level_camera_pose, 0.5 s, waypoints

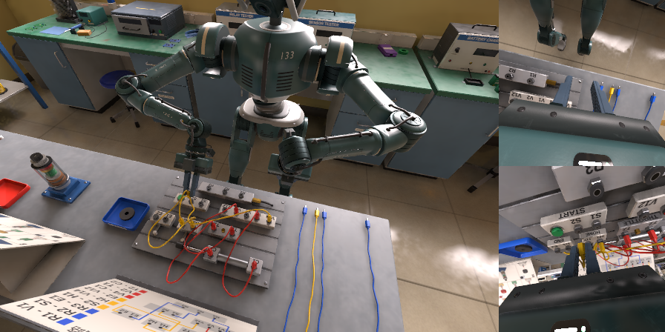R -188 619 443, -18 75 -64, 96 0 -27, 13. L 122 552 455, 9 91 42, 97 2 -24, 36. Base. Camera 710, 1 74 67, 100 -1 0
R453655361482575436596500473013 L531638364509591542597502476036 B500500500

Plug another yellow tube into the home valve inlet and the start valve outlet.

R453655361482575436596500473000 L554651355515571569597502477036
